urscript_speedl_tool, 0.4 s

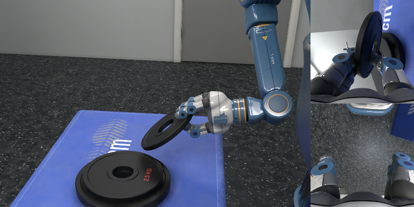R 597 274 1054, 0 100 0, -99 0 17, 115, tips 0 -72 116, 15 70 117, -15 70 117. L 72 422 839, -98 16 13, 16 99 -2, 9, tips 0 23 116, 15 -8 119, -15 -9 119. Camera 973, 0 42 91, 100 1 0

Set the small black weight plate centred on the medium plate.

speedl(in_tool([0.000, 0.000, 0.000, 0.00, 0.00, 0.00]), a=5) # right
rq_move(0) # right
set_thumb([0.000, 0.000, 0.000]) # right
set_index([0.000, 0.000, 0.000]) # right
set_middle([0.000, 0.000, 0.000]) # right
speedl(in_tool([-0.167, 0.012, 0.082, 0.01, -0.12, 0.00]), a=5) # left
rq_move(255) # left
set_thumb([0.000, 0.000, 0.000]) # left
set_index([0.000, 0.000, 0.000]) # left
set_middle([0.002, 0.001, -0.003]) # left
